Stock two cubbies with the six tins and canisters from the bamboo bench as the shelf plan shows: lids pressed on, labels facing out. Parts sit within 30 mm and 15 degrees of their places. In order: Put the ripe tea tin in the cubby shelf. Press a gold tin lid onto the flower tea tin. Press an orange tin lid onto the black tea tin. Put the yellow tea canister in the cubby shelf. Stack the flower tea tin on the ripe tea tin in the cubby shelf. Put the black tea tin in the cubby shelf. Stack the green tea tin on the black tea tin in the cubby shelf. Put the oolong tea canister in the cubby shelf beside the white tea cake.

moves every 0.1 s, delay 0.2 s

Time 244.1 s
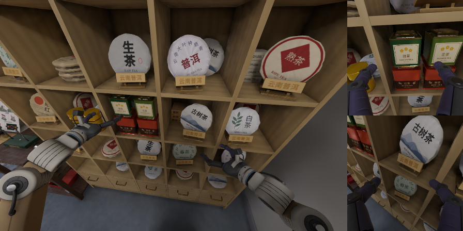C538 R546615333459535584590500544097t500443646i500556647e597613225 L424584351512518598599501488115t500566646i500435647e408613244 E500538

L500499493
hold
hold
hold
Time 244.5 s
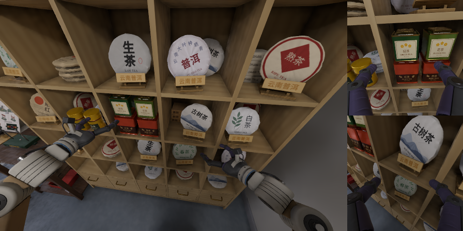C538 R546615333459535584590500544097t500443646i500556647e597613225 L424584348512518598599501488115t500566646i500435647e406613240 E500538

L500498498
hold
hold
hold
hold
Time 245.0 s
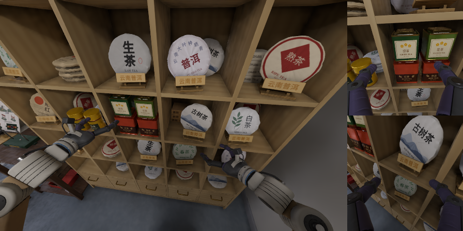C538 R546615333459535584590500544097t500443646i500556647e597613225 L424584347512518598599501488115t500566646i500435647e405612240 E500538

hold
hold
hold
hold
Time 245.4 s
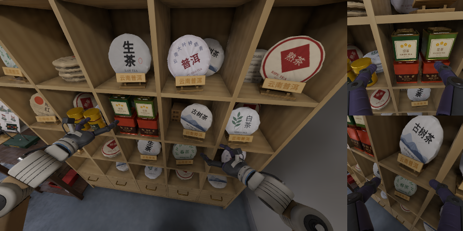C538 R546615333459535584590500544097t500443646i500556647e597613225 L424584347512518598599501488115t500566646i500435647e405612240 E500538

hold
hold
hold
hold
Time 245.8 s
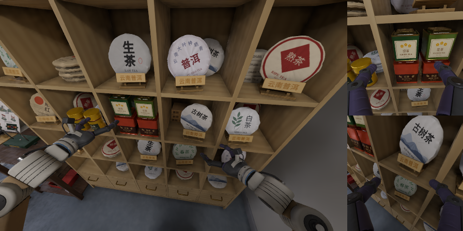C538 R546615333459535584590500544097t500443646i500556647e597613225 L424584347512518598599501488115t500566646i500435647e405612240 E500538

done
